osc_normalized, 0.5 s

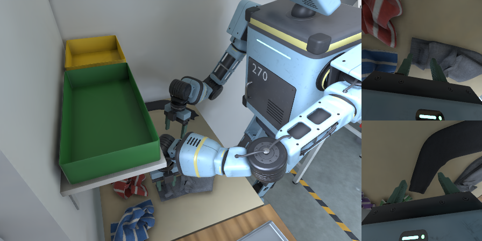R 422 -125 873, 15 10 -98, -49 87 1, 80. L 538 93 822, -1 0 -100, -100 -1 1, 45. Base. Camera 669 553 1553, -29 -71 -65, -93 36 1

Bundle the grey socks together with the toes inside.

[0.000, 0.000, 0.000, 0.000, 0.000, 0.000, -0.46, 0.019, -0.001, -0.091, 0.000, 0.000, 0.000, 0.17, 0.000, 0.000, 0.000]
